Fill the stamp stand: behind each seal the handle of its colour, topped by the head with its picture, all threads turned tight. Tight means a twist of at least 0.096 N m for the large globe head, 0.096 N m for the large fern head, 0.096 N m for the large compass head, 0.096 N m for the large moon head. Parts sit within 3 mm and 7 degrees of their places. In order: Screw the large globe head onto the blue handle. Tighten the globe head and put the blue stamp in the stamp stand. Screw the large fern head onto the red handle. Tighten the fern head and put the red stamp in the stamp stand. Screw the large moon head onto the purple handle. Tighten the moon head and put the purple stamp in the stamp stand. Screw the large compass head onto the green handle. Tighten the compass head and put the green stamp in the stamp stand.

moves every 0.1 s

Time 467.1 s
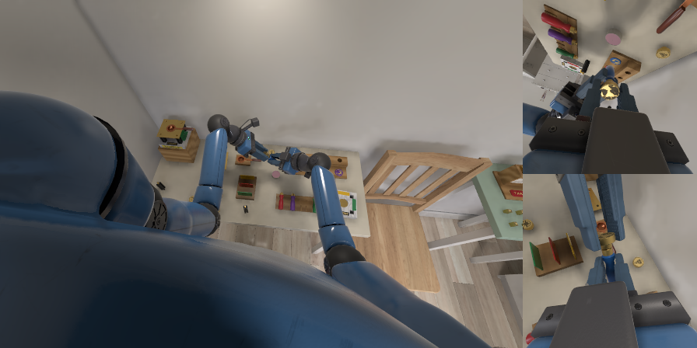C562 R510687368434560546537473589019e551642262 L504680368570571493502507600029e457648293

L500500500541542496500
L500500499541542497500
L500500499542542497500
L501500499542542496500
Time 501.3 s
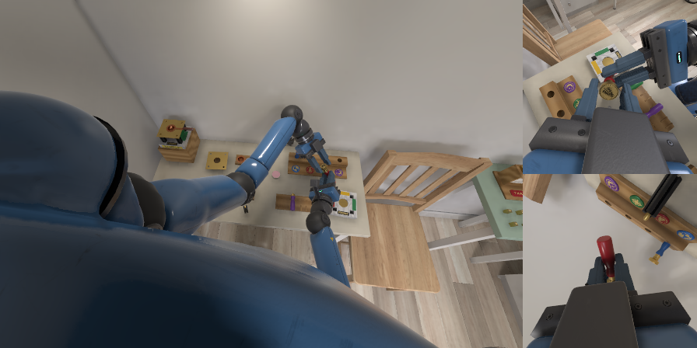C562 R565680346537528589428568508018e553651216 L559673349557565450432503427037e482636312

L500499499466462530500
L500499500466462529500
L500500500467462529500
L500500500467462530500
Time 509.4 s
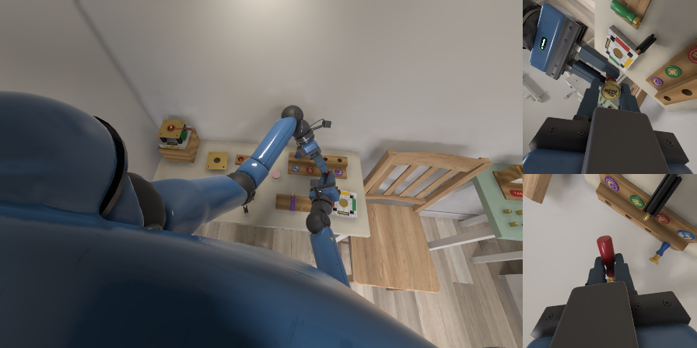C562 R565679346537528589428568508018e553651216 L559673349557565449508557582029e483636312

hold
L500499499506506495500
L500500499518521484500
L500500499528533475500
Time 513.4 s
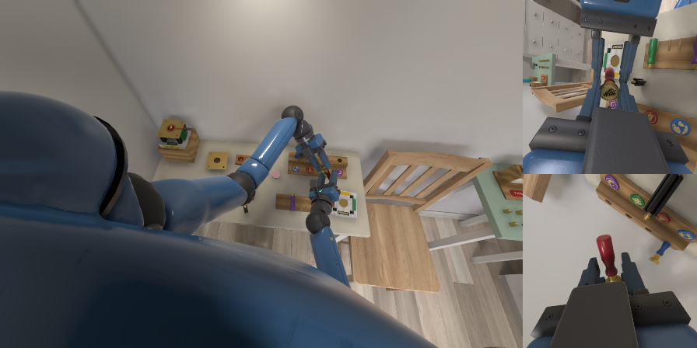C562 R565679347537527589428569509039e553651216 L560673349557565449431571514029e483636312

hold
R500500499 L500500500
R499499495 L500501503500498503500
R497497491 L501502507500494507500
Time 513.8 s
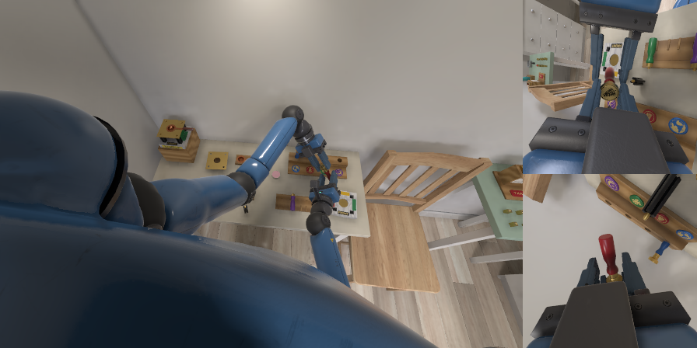C562 R565679345536528589428569508039e554651215 L560674350556567451428569513029e483635312

R494495486 L502504513499487515500
R493494482 L502506519499481523500
R495495485 L502506523500476527500
R497497493 L502504524501473527500
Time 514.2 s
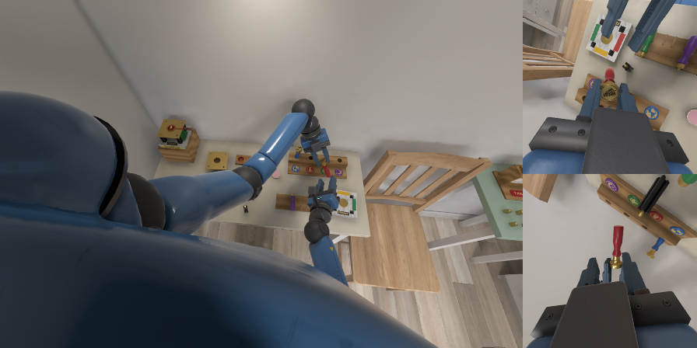C562 R562677339536528589428569508039e555650209 L561676359542584466409540487029e487632314

R499500500 L502501523500471526500
R501501503 L501497522500469525500
L499496524502467524500
L497496528505467522500
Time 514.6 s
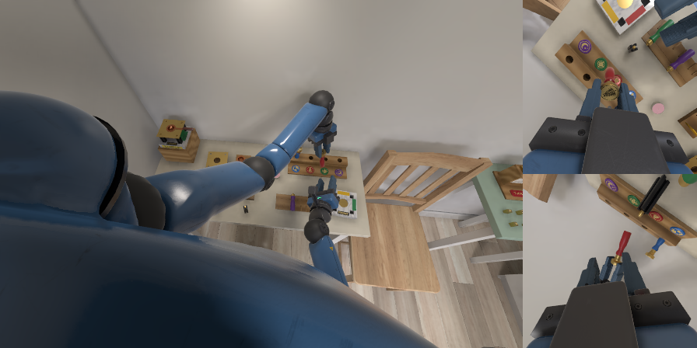C562 R562677339536528589428569508039e555650209 L561676369520596483418507444029e496625318

L495497531508470520500
L494500531510475517500
L495509523508483512500
L497519513505491506500
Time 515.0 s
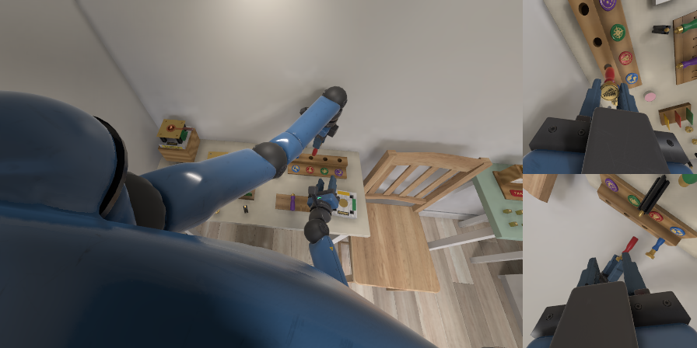C562 R562677339536528589428569508039e555650209 L559678381501600498439499421029e504615323

L498521506503497502500
L499516502501499501500
L500508500
L500502499
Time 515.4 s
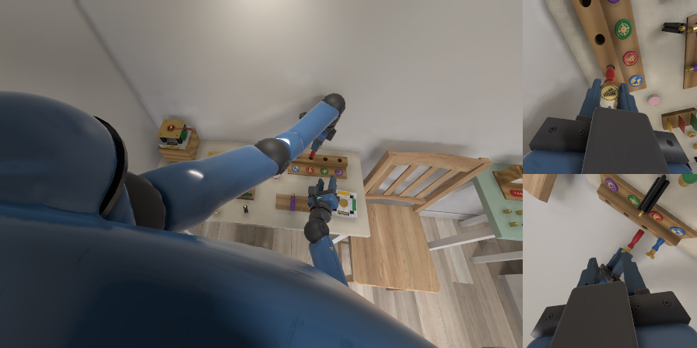C562 R562677339536528589428569508039e555650209 L558684382500600500441500419029e505613324

hold
hold
hold
L499501500499500498500
L498503501498500497500
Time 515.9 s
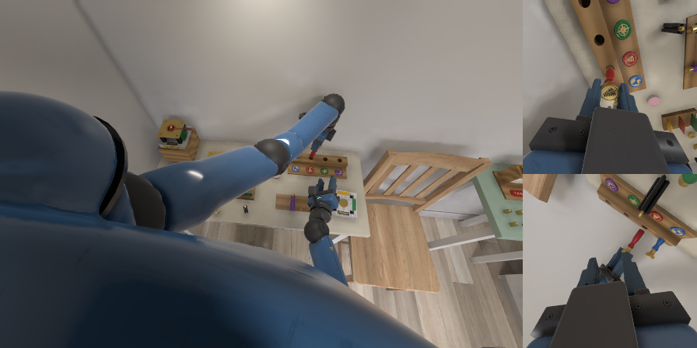C562 R562677339536528589428569508039e555650209 L558685382501600500441500419029e505613324

L498504501
L499504500499500499500
L500505500
L500505500
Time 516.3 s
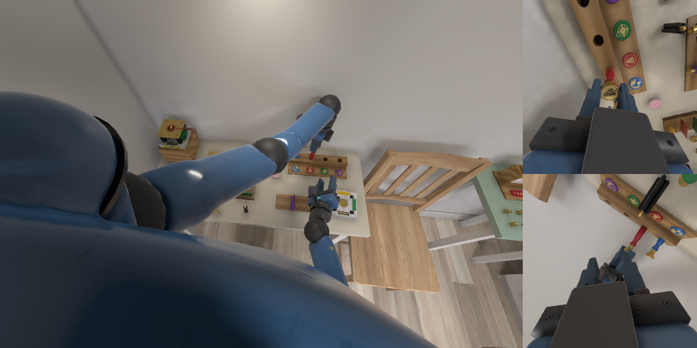C562 R562677339536528589428569508039e555650209 L558687382503600498441500419029e504613324

L500505500
L500505500
L500504500
L500504500
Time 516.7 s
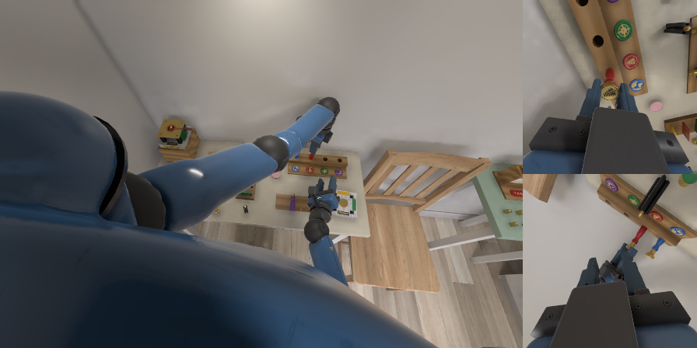C562 R562677339536528589428569508039e555650209 L558689382503600498441500419029e505612325

L500505500
L500505500
L500505500
L500505500
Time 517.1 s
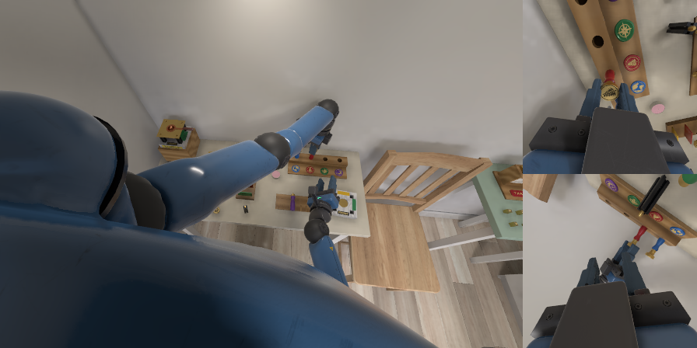C562 R562677339536528589428569508039e555650209 L558692382503600498441500419029e505610326

L500503500
L500501500
hold
hold
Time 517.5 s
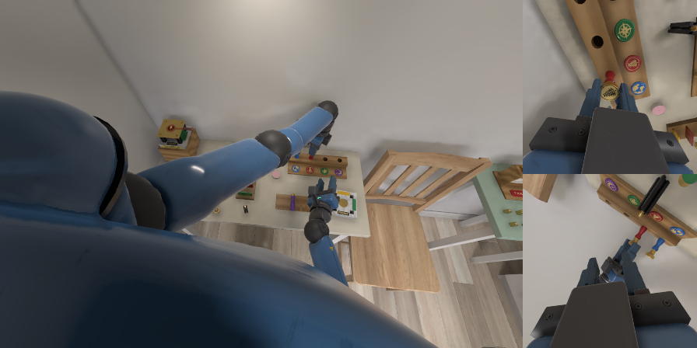C562 R562677339536528589428569508039e555650209 L558693382503600498441500419029e506609327

L500499499500500500517
hold
hold
hold
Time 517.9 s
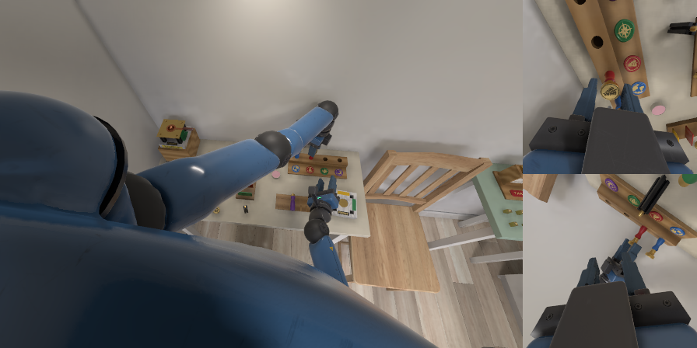C562 R562677339536528589428569508039e555650209 L558693382503600498441500419046e506609326

L500500500
hold
hold
hold
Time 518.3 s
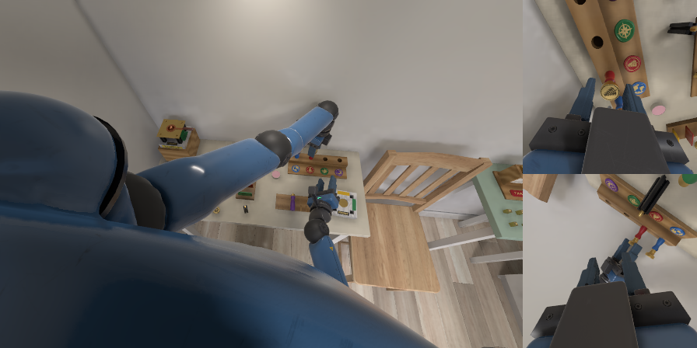C562 R562677339536528589428569508039e555650209 L558693382503600498441500419046e506609327

hold
R499500500500503504500 L500492500
R499502500501505508500 L499485500501499500500
R497503500502509515500 L497480500503495500500
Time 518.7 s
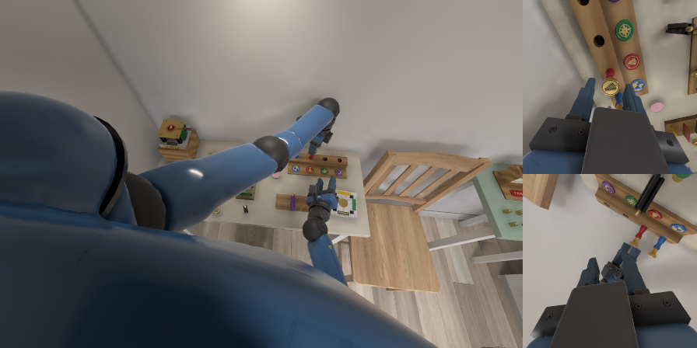C562 R562678339539530587422562513039e555650210 L558689382503600499442501418046e504612325

R497505499503514521500 L493480499506490500500
R496505498505516523500 L485488497509482499500
R496506498505516523500 L478498494512475497500
R495506498505518525500 L470503492513470495500
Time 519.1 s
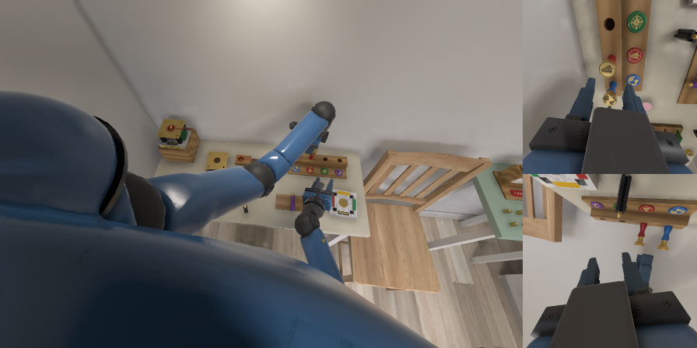C562 R560681339547539579412530537039e555651215 L550684381504599515470516406046e496627314

R494507498506520527500 L461504489514465493500
R494508498507522527500 L453503486513463490500
R493507498507524527500 L449501484512463487500
R492507497507524527500 L446499483509464486500
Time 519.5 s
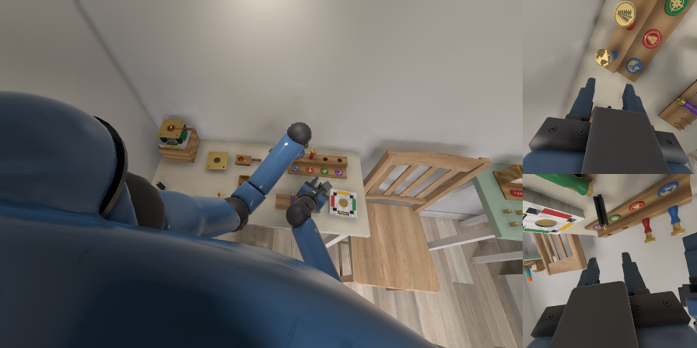C562 R557684338553552567426489567039e553651222 L530685374506593536526533409046e478644296

R492508496507525526500 L445499483506466485500
R491508496506526525500 L444499483504466483500
R490507497506526524500 L443500482502466482500
R490507497506527523500 L443501482499466482500
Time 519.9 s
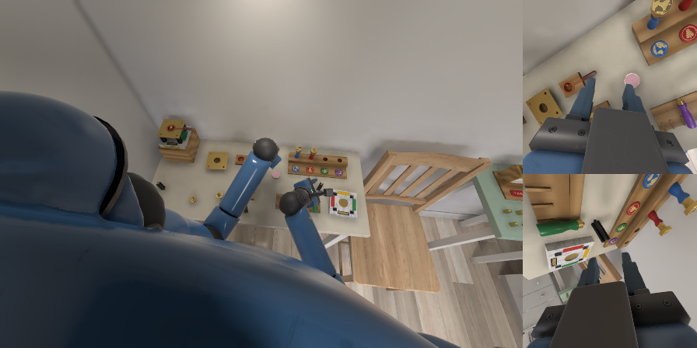C562 R554687337554565554461463584039e550651230 L508684368509590543570525433046e460651277

R490508496506528523500 L444502483497466483500
R489508496506528523500 L445503483496466483500
R489507496505529522500 L446505483494465484500
R489507496505529521500 L447506484492463485500
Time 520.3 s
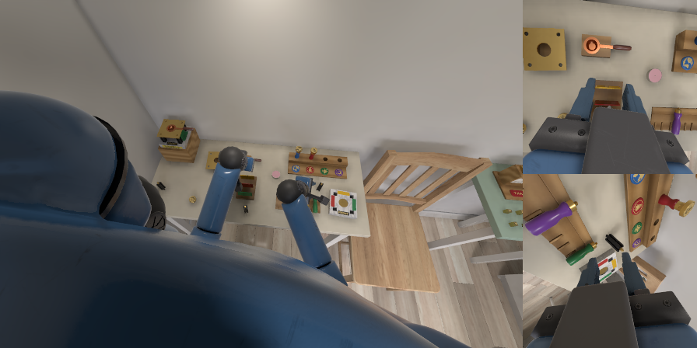C562 R549691335549579537515450585039e547650238 L483686360511590543598499478046e452651262

R489507496505529521500 L448507485491462486500
R488506497504530521500 L448507484490462488500
R488506497503531521500 L448507483489462490500
R487506497503531520500 L449507481488461492500
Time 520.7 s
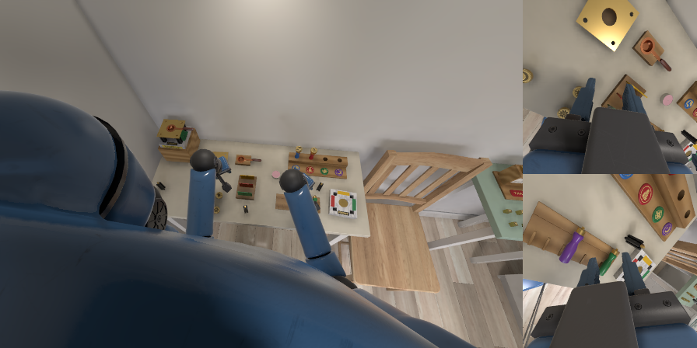C562 R543694333534592522570460559039e546648244 L457689352506595532588480544046e455650255

R487506496502530519500 L449507479487460494500
R486505497501530519500 L451507477486460495500
R486505497500531519500 L453507475486461496500
R487506498499530517500 L456510473486462497500
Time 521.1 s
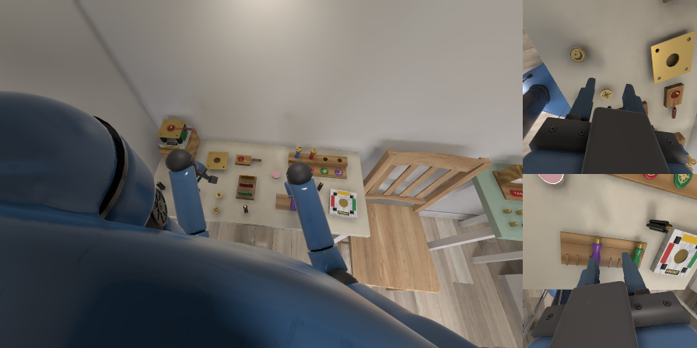C562 R537696332514598512597484518039e547648248 L436692342500599513544488589046e458650258

R488508498498527515500 L461514473487465497500
R491512498498521512500 L472520479490473498500
R494518498499514508500 L484528488494485500500
R497519499500508504500 L493529494497494501500
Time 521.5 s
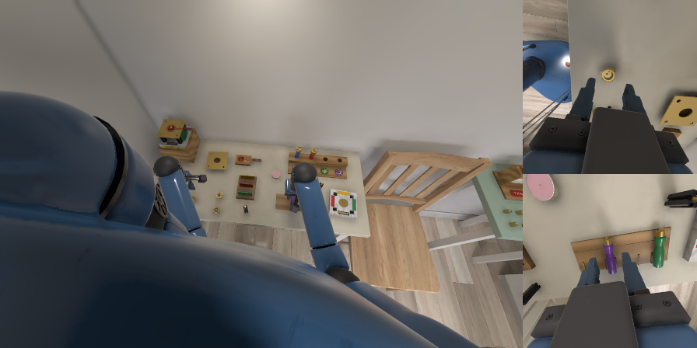C562 R533703331501600507600499490039e548647249 L426703334500600501512499599046e459651261

R499515499 L498522498
R500509500 L500513500
hold
R500500500
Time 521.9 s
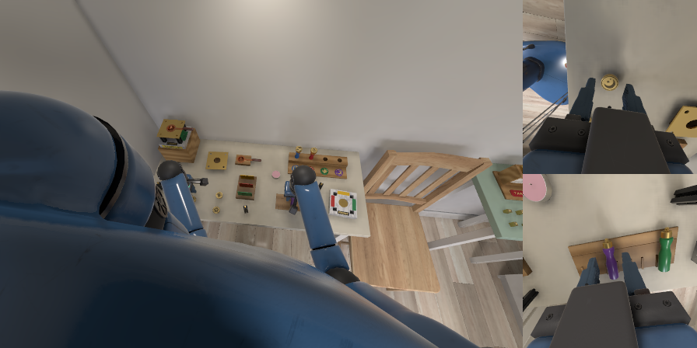C562 R533706331501600507599500489039e548647249 L426707334500600500511500599046e459651261

L500500500
hold
R500501500 L500501500
R500504501 L500504500
R500508501 L500507500
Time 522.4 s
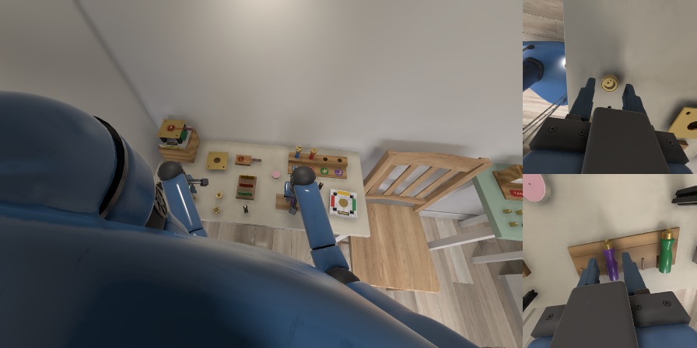C562 R533708332501600507599500489039e548647249 L426709334500600500511500599046e459651261

R500511501500501500500 L499510500
R500512500 L499511500
R500510500 L500509500
R500506500 L500505500
